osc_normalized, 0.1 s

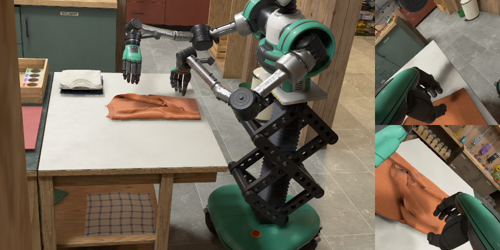R 602 -149 84, 5 11 -99, 6 99 11, 34, tips 15 22 125, 21 71 125, 4 71 125, -12 72 122, -27 74 109. L 401 -123 40, -1 -1 -100, 10 99 -1, 21, tips 15 -29 125, 21 -65 125, 4 -65 125, -13 -66 122, -28 -68 109. Base. Camera 867 1721 855, -23 -86 -46, -97 22 9

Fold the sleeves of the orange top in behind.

[0.009, 0.021, -0.033, 0.010, 0.006, -0.003, 0.28, 0.000, 0.000, 0.000, 0.000, 0.000, 0.000, 0.000, 0.000, 0.000, 0.000, 0.000, 0.000, 0.000, 0.000, 0.000, 0.000, 0.005, -0.017, -0.007, 0.000, -0.010, 0.56, 0.000, 0.000, 0.000, 0.000, 0.000, 0.000, 0.000, 0.000, 0.000, 0.000, 0.000, 0.000, 0.000, 0.000, 0.000, 0.000, 0.000, 0.000]
